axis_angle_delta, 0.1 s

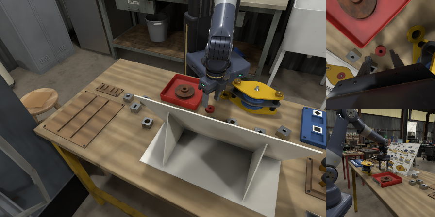R 425 -268 54, 1 -1 -100, -25 97 -1, 53. Camera 916 -630 607, -67 22 -70, 36 93 -6

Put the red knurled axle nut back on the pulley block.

position: -0.1 0.0 -1.0
